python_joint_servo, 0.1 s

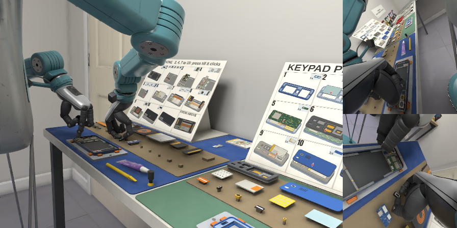R joints 75 5 -103 79 69 -49 -28, 431 63 4, 28 -22 -93, -21 93 -29, 6, tips 18 32 106, 18 62 108, 6 44 74. L joints 18 40 -56 135 23 -68 16, 288 71 42, 0 0 -100, -59 81 -1, 0, tips 21 -44 80, 17 -48 124, 6 -44 75. Torso joints 336. Base. Camera 24 -680 252, 61 77 -19, 78 -62 4
right.servo_j([1.301, 0.089, -1.799, 1.378, 1.201, -0.853, -0.495])
right.gripper.move(0.006)
right.move_thumb(0.018, 0.032, 0.106)
right.move_index(0.018, 0.062, 0.108)
right.move_middle(0.006, 0.044, 0.074)
left.servo_j([0.307, 0.699, -0.978, 2.357, 0.395, -1.183, 0.273])
left.gripper.move(0.000)
left.move_thumb(0.021, -0.044, 0.080)
left.move_index(0.017, -0.048, 0.124)
left.move_middle(0.006, -0.044, 0.075)
torso.move(0.336)
base.move(0.000, 0.000, 0.000)

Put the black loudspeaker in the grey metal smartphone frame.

right.gripper.move(0.002)
right.move_thumb(0.018, 0.037, 0.106)
right.move_index(0.018, 0.057, 0.108)
right.move_middle(0.006, 0.044, 0.075)
left.move_thumb(0.022, -0.044, 0.081)
